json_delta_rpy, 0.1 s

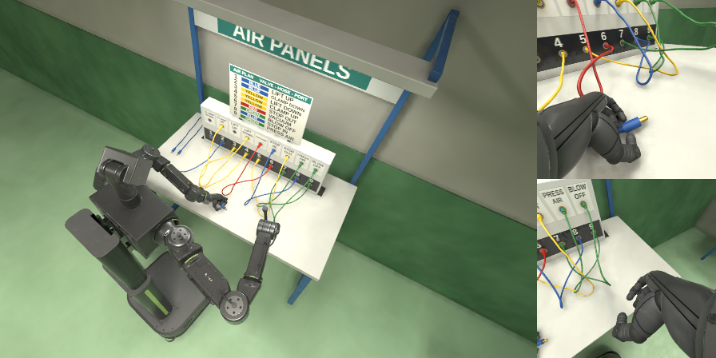R 394 -375 1051, 9 62 -78, 65 -63 -42, 14, tips 14 21 91, 14 58 91, 6 37 63, -8 34 56, -17 33 50. L 435 -69 800, -3 -56 -83, -100 5 0, 13, tips 14 -21 91, 14 -57 92, 5 -37 62, -8 -34 56, -18 -33 50. Base. Camera -126 -641 2212, 51 29 -81, 61 -79 10

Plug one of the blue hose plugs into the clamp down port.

{"right": {"grip": 0.18}, "left": {"grip": 0.08}}
